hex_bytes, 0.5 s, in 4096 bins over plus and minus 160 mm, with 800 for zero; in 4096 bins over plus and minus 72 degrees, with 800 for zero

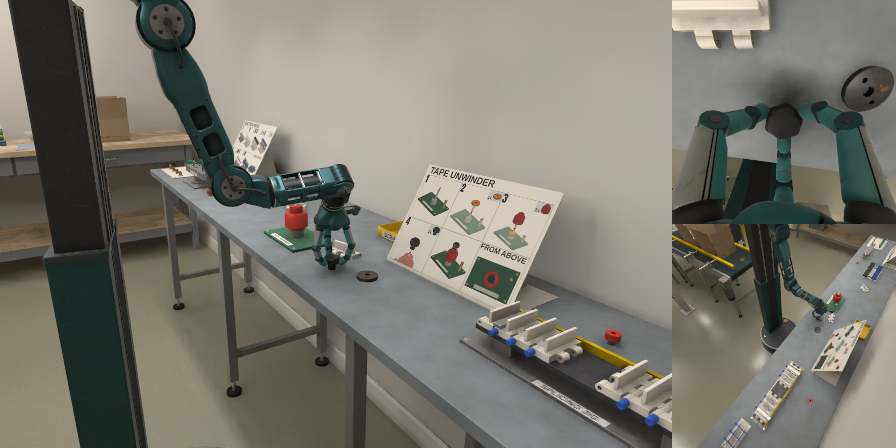R -11 482 1234, 0 100 0, 23 0 -97, 38, tips 0 -28 152, 24 14 152, -24 14 152. Base. Camera 517, 0 30 95, 100 0 0

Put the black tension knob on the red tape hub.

7FC7DC3A08018047F2D71800800800800800800800800800800800800
